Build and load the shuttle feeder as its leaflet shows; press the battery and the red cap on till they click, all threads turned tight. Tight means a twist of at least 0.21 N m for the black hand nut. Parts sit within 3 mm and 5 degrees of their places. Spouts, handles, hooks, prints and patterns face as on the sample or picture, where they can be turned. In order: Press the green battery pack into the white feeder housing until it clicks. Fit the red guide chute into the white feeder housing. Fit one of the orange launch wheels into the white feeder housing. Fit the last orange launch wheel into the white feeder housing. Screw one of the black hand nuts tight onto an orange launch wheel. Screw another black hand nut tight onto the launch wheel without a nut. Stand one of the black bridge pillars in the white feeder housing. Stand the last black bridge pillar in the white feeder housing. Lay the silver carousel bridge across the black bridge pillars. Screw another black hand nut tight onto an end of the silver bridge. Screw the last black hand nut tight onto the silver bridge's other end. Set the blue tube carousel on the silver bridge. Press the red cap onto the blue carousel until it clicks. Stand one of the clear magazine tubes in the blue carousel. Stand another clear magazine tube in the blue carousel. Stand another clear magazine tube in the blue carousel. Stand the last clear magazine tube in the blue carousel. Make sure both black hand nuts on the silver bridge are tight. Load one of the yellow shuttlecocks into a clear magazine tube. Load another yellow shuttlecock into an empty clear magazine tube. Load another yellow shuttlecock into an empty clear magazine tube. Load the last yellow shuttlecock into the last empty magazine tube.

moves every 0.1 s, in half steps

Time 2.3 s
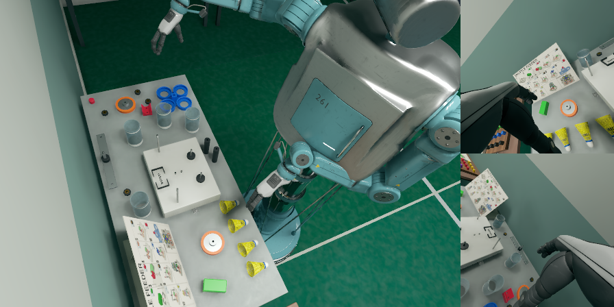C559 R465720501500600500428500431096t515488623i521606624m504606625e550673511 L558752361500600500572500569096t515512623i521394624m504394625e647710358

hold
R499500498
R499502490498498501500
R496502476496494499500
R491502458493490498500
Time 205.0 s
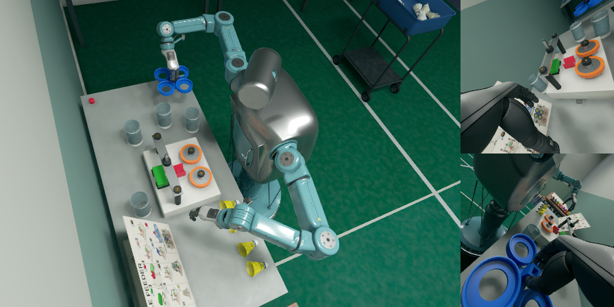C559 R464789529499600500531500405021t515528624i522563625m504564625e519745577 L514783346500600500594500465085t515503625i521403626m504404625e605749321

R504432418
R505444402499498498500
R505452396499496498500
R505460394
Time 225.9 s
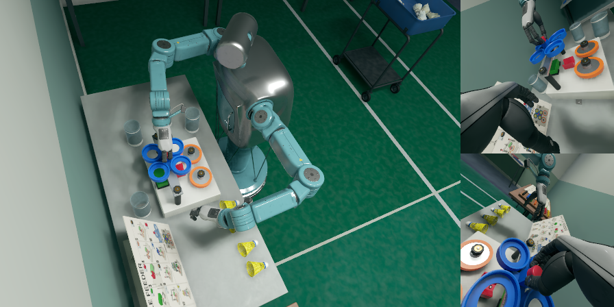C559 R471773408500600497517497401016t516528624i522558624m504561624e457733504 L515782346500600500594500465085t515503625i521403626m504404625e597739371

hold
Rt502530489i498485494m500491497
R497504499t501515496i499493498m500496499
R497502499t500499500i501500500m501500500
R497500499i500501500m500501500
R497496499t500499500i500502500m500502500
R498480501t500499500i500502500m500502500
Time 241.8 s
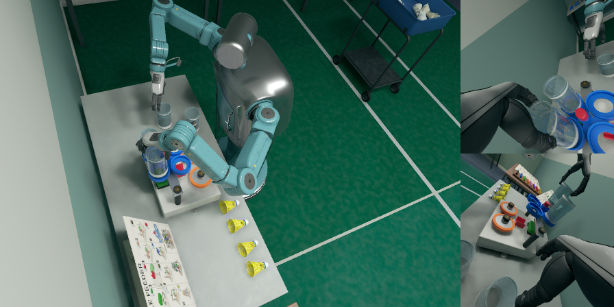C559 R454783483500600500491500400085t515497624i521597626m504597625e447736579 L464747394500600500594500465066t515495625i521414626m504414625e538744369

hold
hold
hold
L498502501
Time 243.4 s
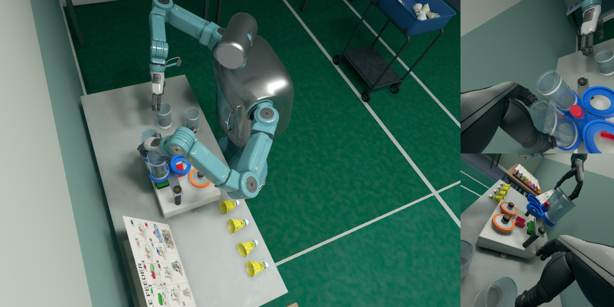C559 R454783483500600500491500400085t515497624i521597626m504597625e447735579 L464754394500600501594500465065t515495625i521414626m504414625e541748368

L500506500
L500500500
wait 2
L500500500
hold
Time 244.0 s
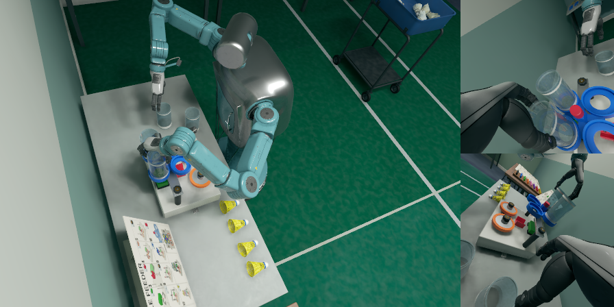C559 R454783483500600500491500400085t515497624i521597626m504597625e447735579 L464754394500600501594500465065t515495625i521414626m504414625e541748368

hold
R484502510 Lt500491500i499505500m501503500
R464506524 Lt500498500i500501500m500501500
R440510541 L500498500t500501500i500499500m500499500
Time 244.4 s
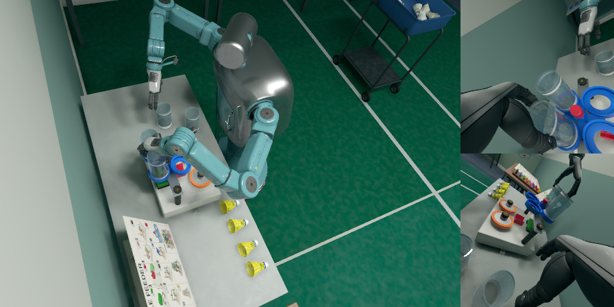C559 R448784486500600500491500400085t515497624i521597626m504597625e448737582 L464754394500600501594500465067t515496624i521413626m504414625e541748368

R423514551 L500492500t500501500i500499500m500499500
R415516558 L500476500t500502500i500498500m500498500
R409514560 L502460499t500502500i500497500m500497500
R409514560 L513450495500494500500t500507500i500493500m500491500
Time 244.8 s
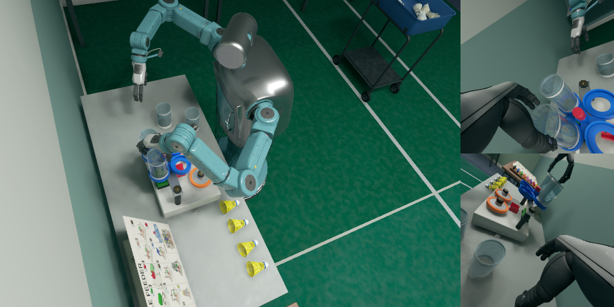C559 R432786497500600499491499400085t515497624i521597626m504597625e452741590 L464749393500600501594500465071t515497625i521411626m504412625e539746368

R410516562e510508516 L531448487500488500500t500499500i500499500m500499500
R410516562e505504507 L560458472500480500500t500497500m500501500
R409516560501502502500 L584474461500474500500
R412514557 L595494455500472500500
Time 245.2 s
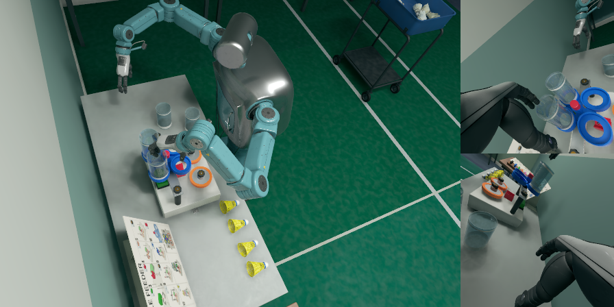C559 R410790512500600499490499401085t515497624i521597626m504597625e454743593 L479740387500600501598501481072t515497625i521410626m504410625e548742366

R418514555 L595516455500472500500
R435512543 L587536458499472498500
R455508529 L580554463499472498500
R478504514 L562572471500474500500
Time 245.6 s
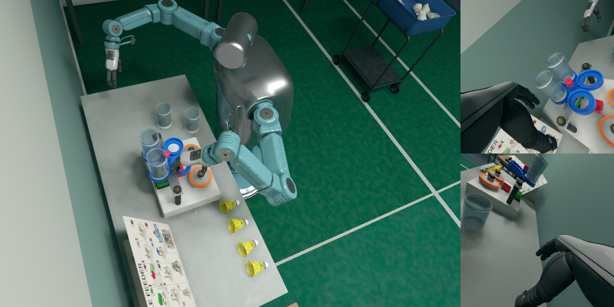C559 R398792520500600499490499400085t515497624i521597626m504597625e452746590 L495747379500600500600500500072t515497625i521410626m504410625e573745364

L544580480500476500500
R498500501 L524570489499480498500
L509550495500486500500
L501528497
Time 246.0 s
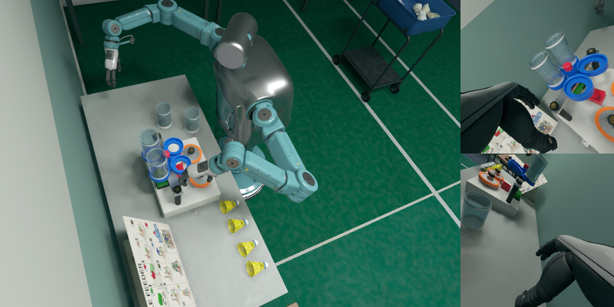C559 R397792521500600499490499401085t515497624i521597626m504597625e452746590 L502762376500600500599500515071t515496625i521410626m504410625e591742369

L500508500500498500500
hold
L500500500
hold
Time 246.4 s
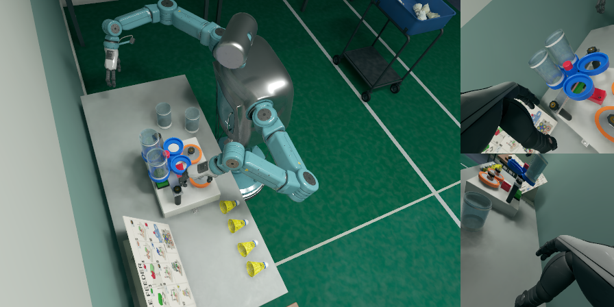C559 R397792521499600500490500401085t515497624i521597626m504597625e452746590 L502763376500600500599500515071t515496625i521410626m504410625e592742369

hold
B496505500
B488514500
B480524500
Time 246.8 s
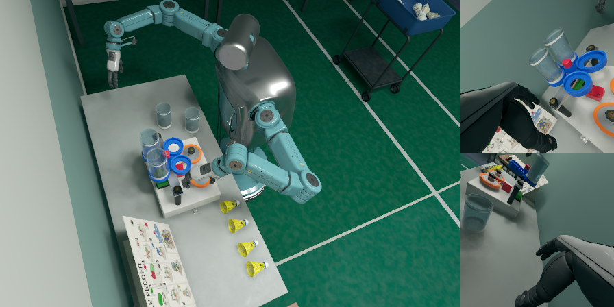C559 R399793519500600499490499401085t515497624i521597626m504597625e455746588 L504763375500600500599500515071t515496625i521410626m504410625e595742367

B473533501
B467539501
B463544500
B461547500
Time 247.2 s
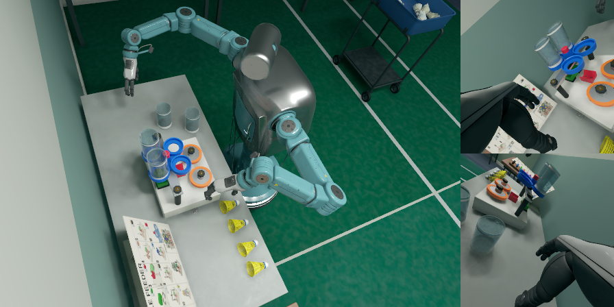C559 R423792508500600499490499400085t515497624i521597626m504597625e474746578 L528763364500600500599500515071t515496625i521410626m504410625e615742358

B461547500
B462545501
B465542501
B470536500
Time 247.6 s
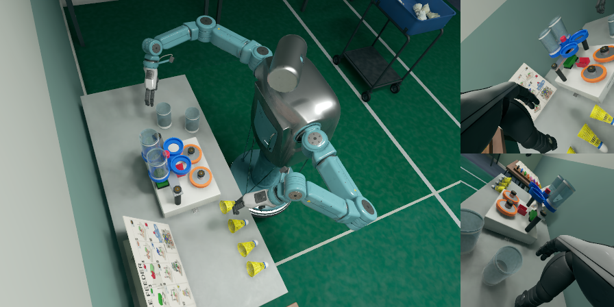C559 R446792496499600500490500400085t515497624i521597626m504597625e498746566 L552763352500600500599500516071t515497625i521410626m504410625e639742346

B476529500
B483521500
B490511500
hold
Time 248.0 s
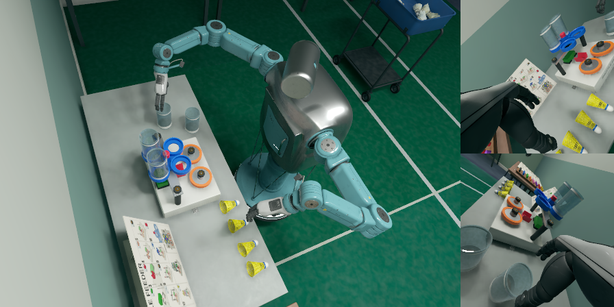C559 R456792491499600500490500400085t515497624i521597626m504597625e510746561 L561763347500600500599500516071t515497625i521410626m504410625e651742341

hold
hold
hold
hold
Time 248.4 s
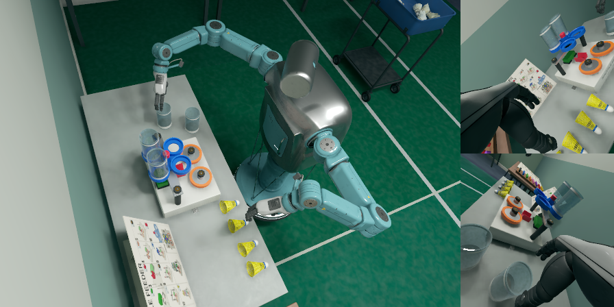C559 R455792492499600500490500400085t515497624i521597626m504597625e509746561 L560763348500600500599500516071t515497625i521410626m504410625e650742341

hold
hold
hold
R502512499
R504524499
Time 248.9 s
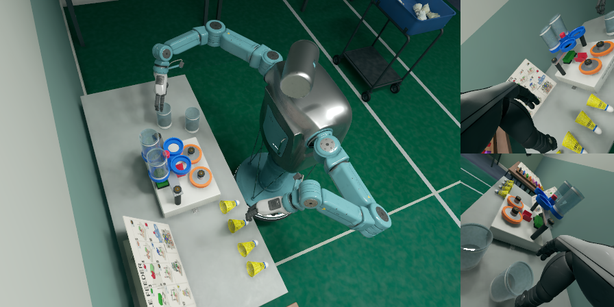C559 R455794492500600500490500400085t515497624i521597626m504597625e510746561 L560763348500600500599500516071t515496625i521410626m504410625e651742341

R504530499
R504526499
R502516499
hold
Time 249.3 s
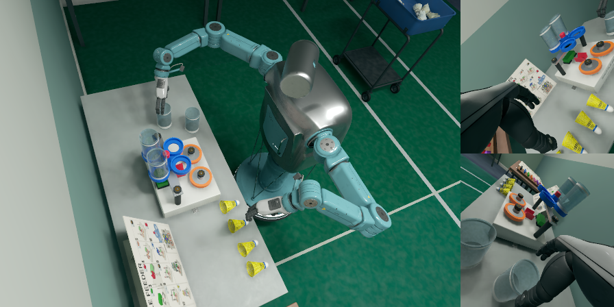C559 R456799491499600500490500400085t515497624i521597626m504597625e510748561 L560763348500600500599500516071t515496625i521410626m504410625e651742341

hold
R500500500
R500502500
R502512499501502497500
R501522497
R499530498
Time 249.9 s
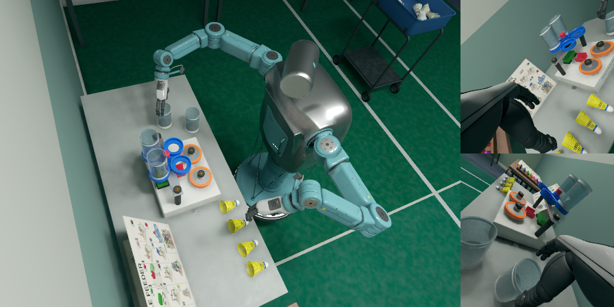C559 R456801491501600500489500401085t515497624i521597626m504597625e510749561 L560763348500600500599500516071t515496625i521410626m504410625e651742341

R499534498t500504500i500498500m500498500
R500528500t500506500i500496500m500495500
R500522500t500506500i500496500
R500510500t500506500i500496500m500495500
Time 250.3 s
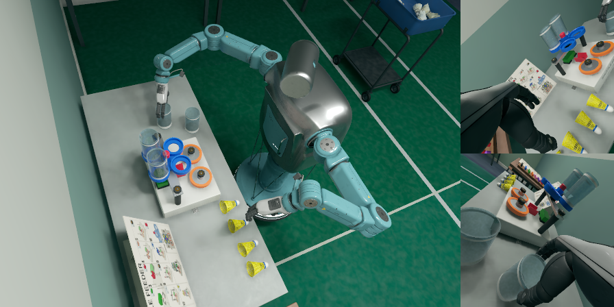C559 R456807491501600500490500401075t516503624i521593626m504593625e509751560 L560763348500600500599500516071t515496625i521410626m504410625e651742341

Rt500506500i500496500m500495500
Rt500506500i500496500m500495500
R500500500t500505500i500496500m500495500
Rt499500500i500501500m501500500
Rt500505500i500498500m500499499
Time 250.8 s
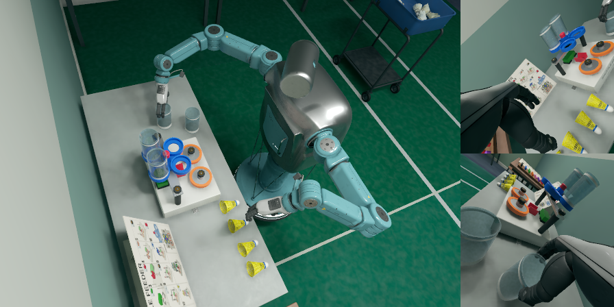C559 R456807491500600500489500401068t515506624i521590626m504589626e510751560 L560763348500600500599500516071t515496625i521410626m504410625e651742341

R500496500t500511500i500495500m500497499
R500480500t501515499i500491500m500495499
R500456500m500495500
R501426497t501514499i500491500m500494500e501468502
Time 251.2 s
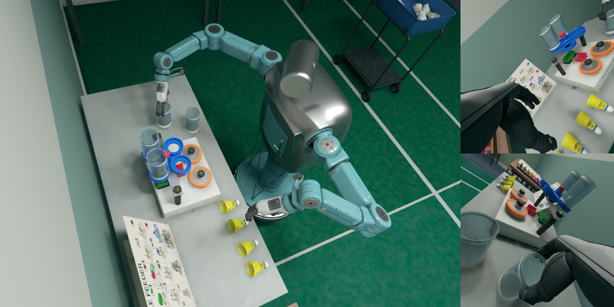C559 R456803491501600500489500401066t516508624i521589625m504589625e510750561 L560763348500600500599500516071t515496625i521410626m504410625e651742341

R502404493
R506396481
R511396464
R513402448
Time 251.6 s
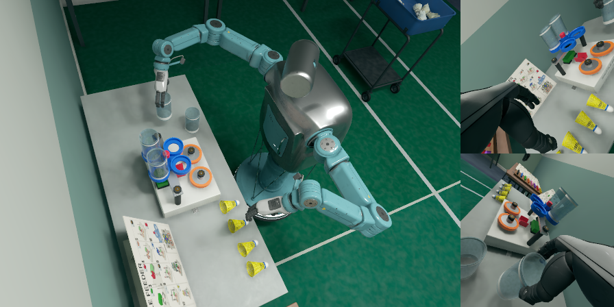C559 R457782487500600500489500401065t516508624i521589625m504589625e509742559 L560763348500600500599500516071t515496625i521410626m504410625e651742341

R518408438e485458463
R521418429e484458457
R524426419e483460447
R526434412e485460442
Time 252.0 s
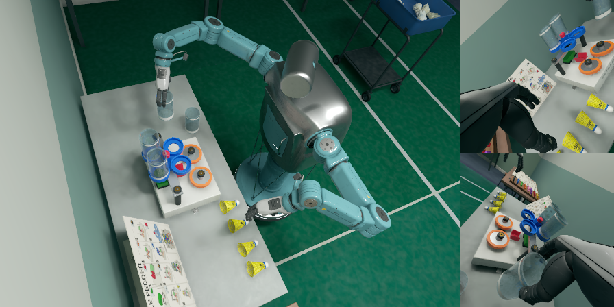C559 R462763472501600500489500401065t516508624i521589625m504588625e505733549 L560763348500600500599500516071t515496625i521410626m504410625e651742341

R526440408
R528448405
R527454403
R528460401
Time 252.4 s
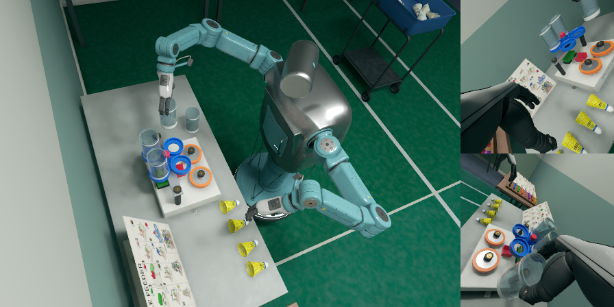C559 R467753454501600501489501401065t516508624i521589625m504588625e502726533 L560763348500600500599500516071t515496625i521410626m504410625e650742341

R531466397e500466417
R531476396
R529484403
R520500427
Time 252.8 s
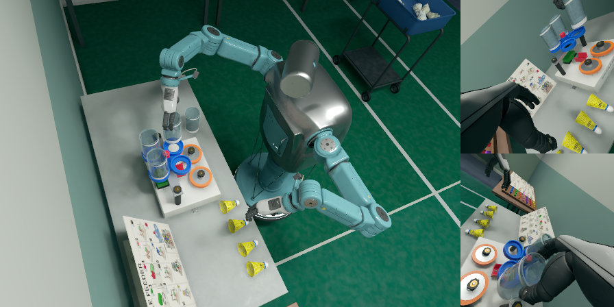C559 R474746429501600501490501401065t516508624i521589625m504588625e503720514 L560763348500600500599500516071t515496625i521410626m504410625e651742341

R513512453499500503500
R505512479
R502506493
hold
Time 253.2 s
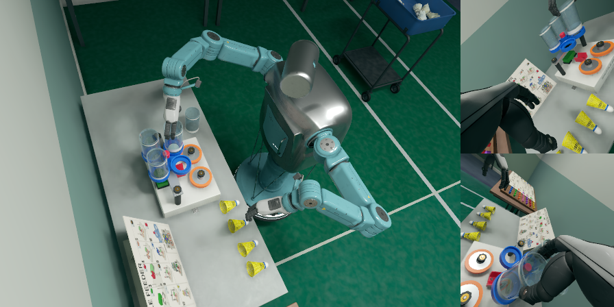C559 R476748423500600500489500401065t516508624i521589625m504588625e504721509 L560763348500600500599500516071t515496625i521410626m504410625e651742341

hold
hold
R499502503499498498500
R498506505
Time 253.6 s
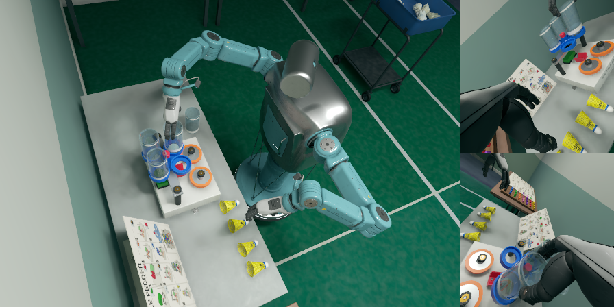C559 R476748423500600500490500400065t516508624i521589625m504588625e503721509 L560763348500600500599500516071t515496625i521410626m504410625e651742341

R497510503
R499510503
R500510500
R502510499
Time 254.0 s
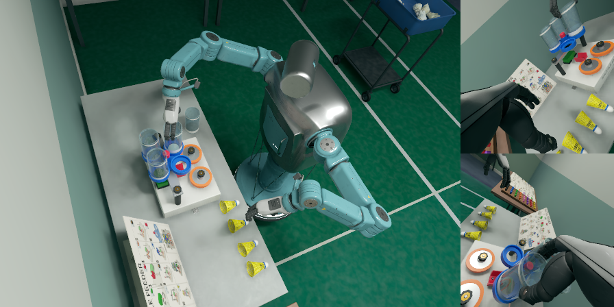C559 R476751423501600500490500400065t516508624i521589625m504588625e503723510 L560763348500600500599500516071t515496625i521410626m504410625e651742341

R504510499
R504508499
R502510499
R499510503
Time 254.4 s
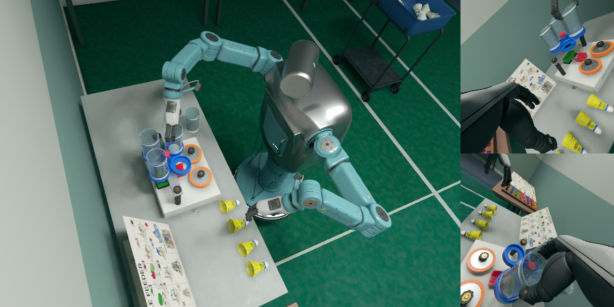C559 R476753423500600500490500400065t516508624i521589625m504588625e503724511 L560763348500600500599500516071t515496625i521410626m504410625e651742341

R499510503
R500508500
R499506498
hold
